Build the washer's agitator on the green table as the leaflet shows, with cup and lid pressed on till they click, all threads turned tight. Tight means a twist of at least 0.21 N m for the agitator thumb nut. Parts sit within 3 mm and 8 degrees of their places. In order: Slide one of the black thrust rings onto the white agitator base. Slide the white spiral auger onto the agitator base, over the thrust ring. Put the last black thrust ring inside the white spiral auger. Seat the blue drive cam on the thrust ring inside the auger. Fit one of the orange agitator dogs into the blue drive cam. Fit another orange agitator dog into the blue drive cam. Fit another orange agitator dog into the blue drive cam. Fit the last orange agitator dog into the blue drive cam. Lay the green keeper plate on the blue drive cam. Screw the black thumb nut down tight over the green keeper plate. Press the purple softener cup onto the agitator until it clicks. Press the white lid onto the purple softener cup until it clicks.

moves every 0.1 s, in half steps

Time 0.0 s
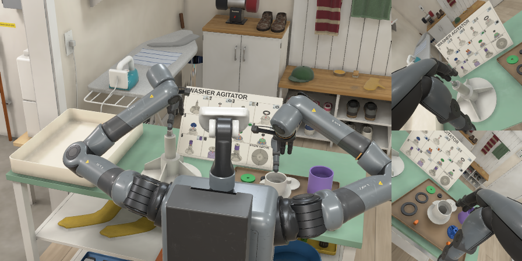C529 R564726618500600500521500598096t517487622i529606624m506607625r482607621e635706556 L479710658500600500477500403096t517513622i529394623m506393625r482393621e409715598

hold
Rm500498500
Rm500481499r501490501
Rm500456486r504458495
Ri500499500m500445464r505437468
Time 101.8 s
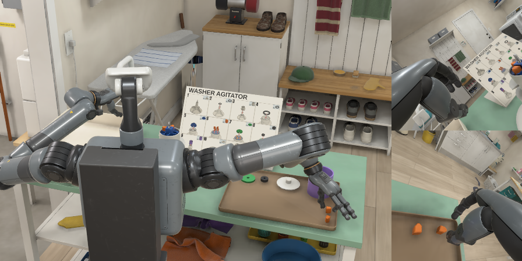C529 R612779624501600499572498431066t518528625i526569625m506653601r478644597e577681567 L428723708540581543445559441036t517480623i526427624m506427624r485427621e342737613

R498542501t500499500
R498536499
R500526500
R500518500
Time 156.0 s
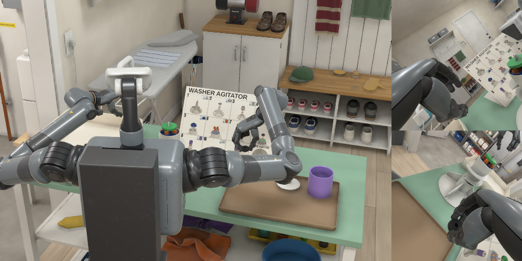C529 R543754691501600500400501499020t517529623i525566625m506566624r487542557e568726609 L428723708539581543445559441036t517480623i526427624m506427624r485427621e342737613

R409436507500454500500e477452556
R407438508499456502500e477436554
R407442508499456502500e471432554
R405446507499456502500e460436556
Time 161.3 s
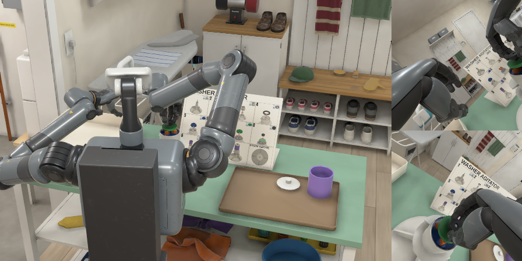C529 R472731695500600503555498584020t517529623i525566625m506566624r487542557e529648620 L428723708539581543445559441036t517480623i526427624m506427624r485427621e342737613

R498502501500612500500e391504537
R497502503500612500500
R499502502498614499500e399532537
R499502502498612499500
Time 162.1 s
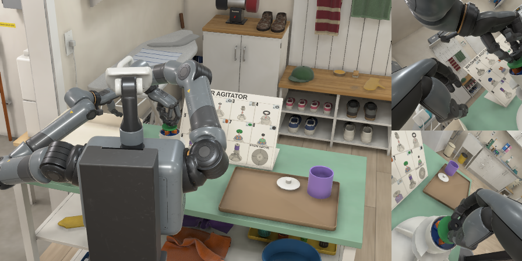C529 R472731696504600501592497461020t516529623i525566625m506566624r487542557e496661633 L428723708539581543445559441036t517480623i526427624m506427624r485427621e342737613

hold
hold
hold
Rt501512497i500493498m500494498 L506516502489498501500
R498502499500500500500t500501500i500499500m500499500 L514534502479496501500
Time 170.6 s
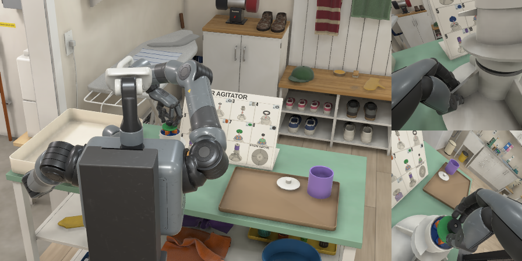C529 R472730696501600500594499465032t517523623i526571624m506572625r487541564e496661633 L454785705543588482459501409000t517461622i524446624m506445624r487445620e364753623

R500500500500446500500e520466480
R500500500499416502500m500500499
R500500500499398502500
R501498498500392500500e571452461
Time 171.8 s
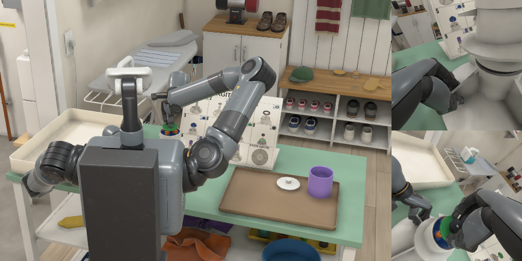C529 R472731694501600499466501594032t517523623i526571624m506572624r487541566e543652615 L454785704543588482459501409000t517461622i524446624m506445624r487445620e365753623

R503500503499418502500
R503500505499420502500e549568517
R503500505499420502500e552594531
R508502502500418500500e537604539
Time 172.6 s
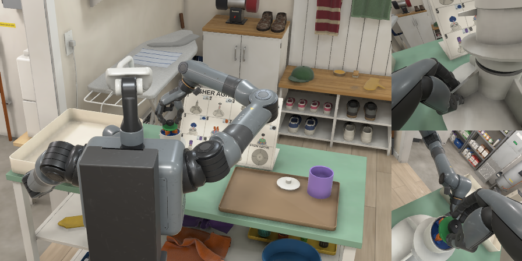C529 R473731695500600500401500488032t517523623i526571624m506572624r487541566e551683629 L454785704543588482459501409000t517461622i524446624m506445624r487445620e365753623

R499502502498386499500e408534566
R499502502498388499500
R498500501500394500500e390508547
R498502499501412498500
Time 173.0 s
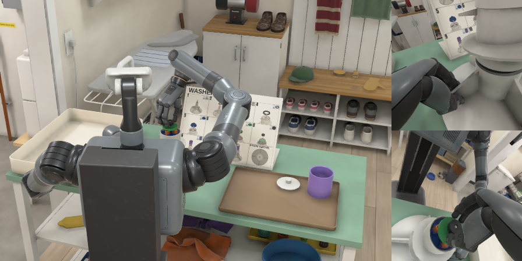C529 R473731695498600500439499421032t517523623i526571624m506572624r487541566e531689641 L454785705543588481459501409000t517461622i524446624m506445624r487445620e365753623

R500500500499436496500
R502500501499466496500
hold
hold
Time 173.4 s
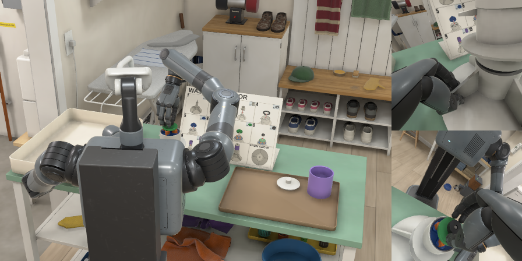C529 R473730695500600499457499410032t517522623i526571624m506572624r487541566e521689644 L454785704543588482459501409000t517461623i524446624m506445624r487445620e365753623

hold
hold
R499500502t500504500i500497500m500496500
Re496490499
R501500502t500504500i500497500m500496500
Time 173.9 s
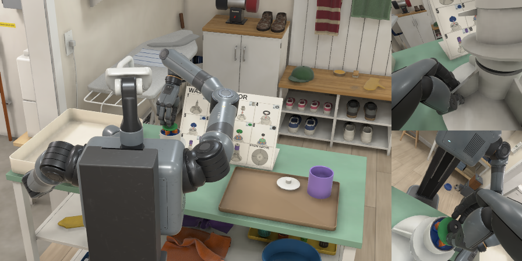C529 R473730696501600499457500410028t517524623i526569624m506569624r487541566e521689644 L454785704543588481459501409000t517461623i524446624m506445624r487445620e365753623

R499500502501506498500t500499500i500497500m500496500
R500502500502528499500t500498500i500497500m500496500
R500500500502556501500i500497500m500496500
R502500499499584502500t501509499m500497499
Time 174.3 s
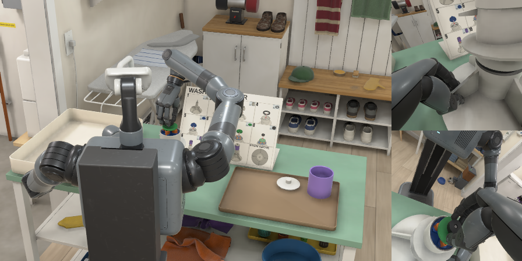C529 R472731696501600500439501420026t517523624i525566624m506566625r487541566e527688642 L454785704543588481459501409000t517461622i524446624m506445624r487445620e365753623

R502500501499602502500t502527492i499490497m500489495r500500498e603484455
R502500501500610500500t505540483i499482494m500482491r500500497
R499500498500612500500t505539482i498481493m500480491e592464436
R498500499501612502500t505537484i498480493r500500497
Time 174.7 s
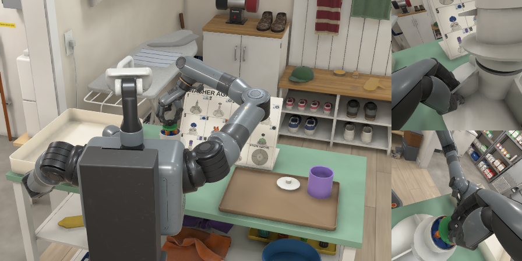C529 R473731695502600499401502487020t516529623i525565624m506565624r487541564e548683631 L454785705543588481459501409000t517461623i524446624m506445624r487445620e364753623

R498500499501608502500t505532486i499482494m500482492r500500497e555446436
R498500499501598502500t504529489i499485495m500485494e530436444
R498500499502586501500t504525491i499488496m500487495r500500497
R496498499502580501500t504522493i499490497m500488496
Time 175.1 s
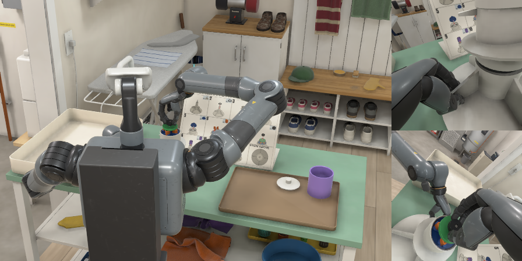C529 R472731695501600499418502557020t516529623i525565624m506565624r487541560e555671620 L454785704543588481459501409000t517461623i524446624m506445624r487445620e365753623

R498500499502580501500t503519494i499491497m500489496r500501497e489454478
R498500501502580501500t503518495m500490496
R496500501500584500500t503516496i499491498r500501498
R496500501500596500500t503518495m500489496r500501499e456472517
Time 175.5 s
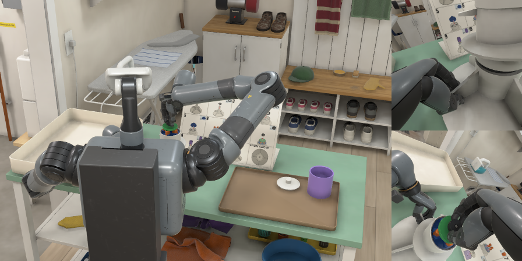C529 R472731695501600499464501593021t516528623i525565624m506566625r487542557e551663618 L454785704543588481459501409000t517461623i524446624m506445624r487445620e365753623

R498500501501608498500t503519494i499490497
R498500501501612498500e417470538
R497500503501612498500
R497500503501612498500e398484541
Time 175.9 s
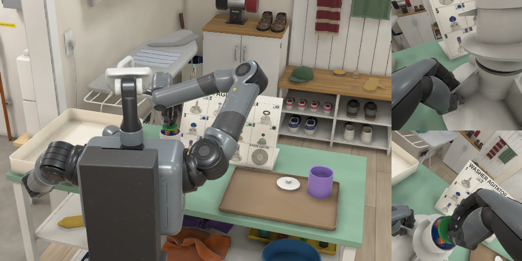C529 R472731696500600499543501590021t516528623i525565624m506565624r486542557e536658625 L454785704543588481459501409000t517461623i524446624m506445624r487445620e365753623

R499500502501614498500t504521493m500489495
R499500502501612498500e392500531
R499500502499614498500
R499500502499612498500t503523493i499489497m500488496e398518524
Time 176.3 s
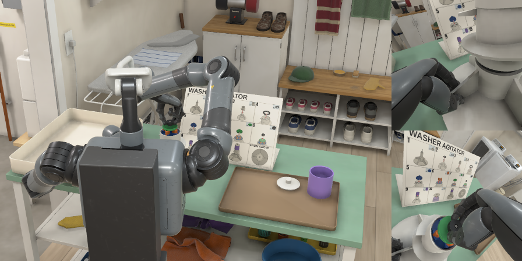C529 R473731696500600500596500529020t517528623i525565624m506565624r486542557e515658632 L454785704543588482459501409000t517461622i524446624m506445624r487445620e365753623

R499502502499606498500t503524492m500488495e394512511
R498500499499588498500e402508501
R498500501500562500500t504523493
R498500501500532500500e472512503
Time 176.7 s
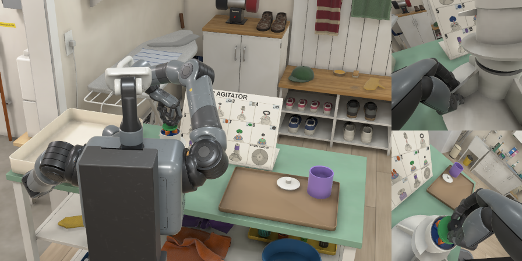C529 R473731696501600500594499465020t517528623i525565624m506565624r486542557e497660633 L454785704543588481459501409000t517461623i524446624m506445624r487445620e365753623

Rt503520494i499489497
Ri499490497m500489496
Rt503519494
Rt502512497i499494498m500493498
Rt500502500i500499500m500499500
Rt500499500i500501500m500501500
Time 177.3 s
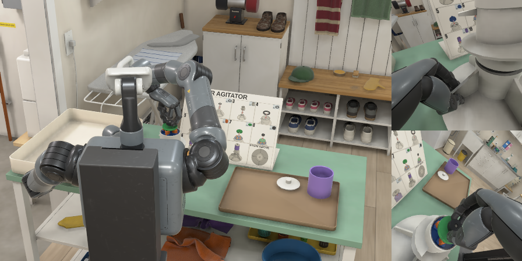C529 R473731696501600500592499461023t517527624i525567625m506567625r486542557e496661634 L454785704543588481459501409000t517461623i524446624m506445624r487445620e365753623

Rt500499500i500501500
Rt500498500i500501500m500501500
Rt500497500i500502500m500502500
Rt500496500i500504500m500504499r500499503
Ri500504500m500504499r500498506
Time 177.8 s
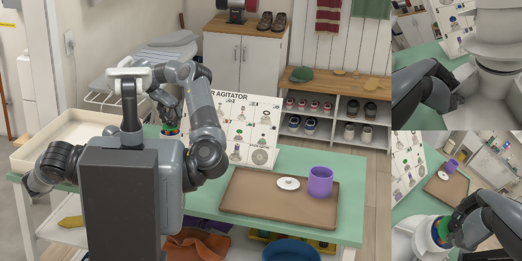C529 R472731696501600500592499461030t517523623i526571625m506570624r487542558e496661634 L454785704543588481459501409000t517461623i524446624m506445624r487445620e365753623

Ri500502500r500498506
Rm500501500r500499506
Rr500500504
Rr500500503
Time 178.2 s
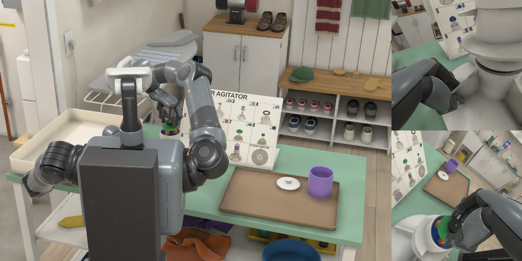C529 R472731696501600500592499461033t517522623i526572625m506572624r487540565e496661634 L454785704543588481459501409000t517461623i524446624m506445624r487445620e365753623

R500500500500490500500
R500500500500464500500
R500500500499436502500
R501498498499412502500e546450469
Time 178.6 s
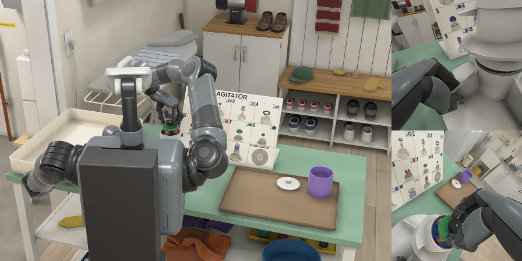C529 R472731697500600500600500495033t517522623i526572625m506572624r487540566e500657631 L454785705543588481459501409000t517461623i524446624m506445624r487445620e365753623

R501498498500396500500
R501500498500390500500
R500500500499390502500e587468461
R502500501499390502500
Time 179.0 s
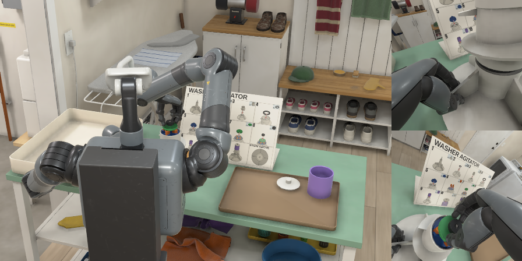C529 R472731696501600499572500569033t517522623i526572625m506572624r487540566e515648624 L454785704543588481459501409000t517461623i524446624m506445624r487445620e365753623

R501500498499388502500e601494465
R502502499499390502500
R502502499501390502500e599522471
R504502501501396502500
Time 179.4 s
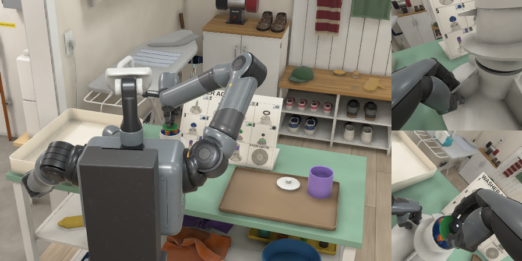C529 R472731695501600499497501600033t517522623i526572625m506572624r487540566e536649617 L454785704543588481459501409000t517461623i524446624m506445624r487445620e365753623

R504500501499400502500
R503500503499410502500
R503500505499418502500e546548506
R503500505499420502500e548574521
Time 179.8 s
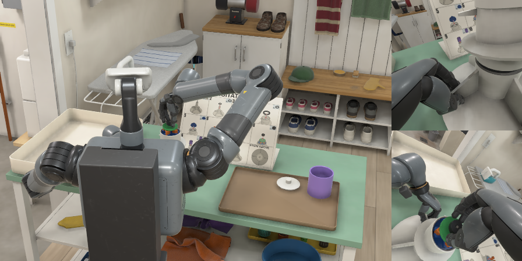C529 R472731695501600499436501577033t517522623i526572625m506572624r487540566e549658615 L454785704543588482459501409000t517461623i524446624m506445624r487446620e365753623

R505502503499420502500e545594533
R506502502499418502500e531602539
R506502502500410500500e507600550
R503502503500398500500
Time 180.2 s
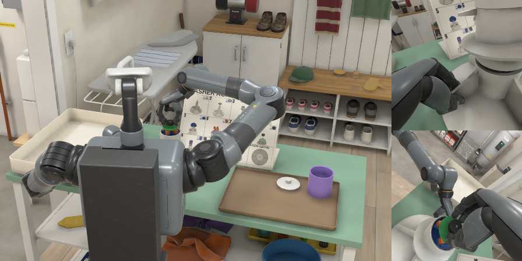C529 R473731695501600500403501523033t517522623i526572625m506572624r487540566e555678624 L454785704543588482459501409000t517461623i524446624m506446624r487446620e364753623

R501502502498390499500
R499502502498386499500
R499502502498386499500e400528564
R499502502498388499500e385510556
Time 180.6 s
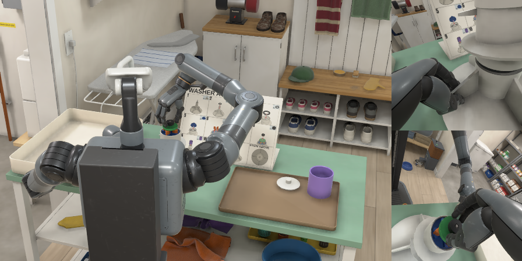C529 R473731696500600500418499443033t517522623i526572625m506572624r487540566e540688637 L454785705543588482459501409000t517461623i524446624m506446624r487446620e365753623

R498500501498398499500
R498500499501416498500e407500531
R500500500501446498500
R502500501499478496500
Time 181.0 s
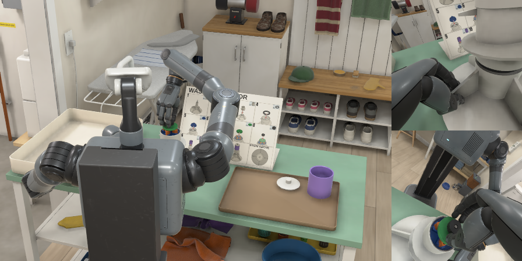C529 R473731696499600499457499410033t517522623i526572625m506572624r487540566e522689644 L454785704543588481459501409000t517461623i524446624m506446624r487446620e365753623

hold
R502500501501500498500
R500500500
Ri500499500 Lt507462478i498526486
Rt500505500i499494500m500496500
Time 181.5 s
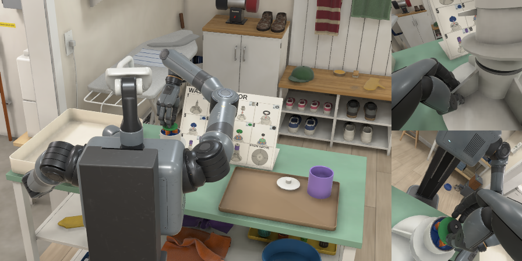C529 R473731696500600499457499410033t517522623i526572625m506572624r487540566e521689644 L454785704543588481459501409000t517461623i524446624m506446624r487446620e365753623

R499500502502500499500
Ri499494500m500496500
Rt500499500i500496500m500496500
R500500500500518500500i500499500m500496501
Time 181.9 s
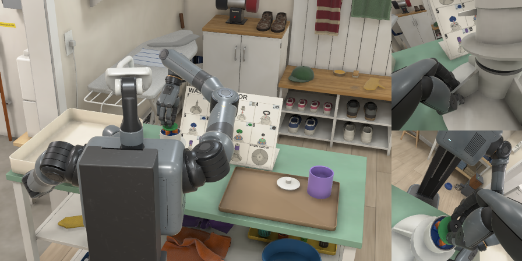C529 R473731696501600500457501410025t517525624i525566625m506567624r487540566e521689644 L454785704543588481459501409000t517461623i524446624m506446624r487446620e365753623

R500500500500544500500t500510498i500494498m500497499
R502500501500572500500t502526492i499486496m500490496r500500498e575488477
R502500501502596501500t505538484i498480493m500484492r500500497
R501500498501608502500t505534486m500485493
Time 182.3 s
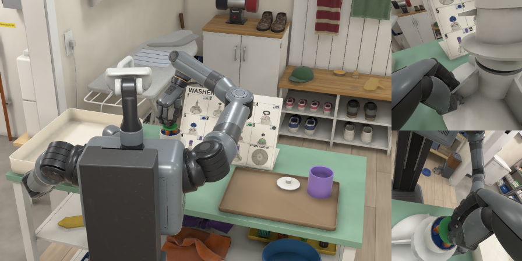C529 R473731696502600501419502441020t516528623i525565625m506566624r487540565e536687639 L454785705543588481459501409000t517462623i524446624m506446624r487446620e365753623

R499500498501612502500t504532487r500500497e599472440
R498500499499612502500t504529489i499482494m500486494r500500497
R498500499499608502500t504526491i499484495m500489496e561450436
R498500499502602501500t504521494i499487496m500491497r500500497e537434440
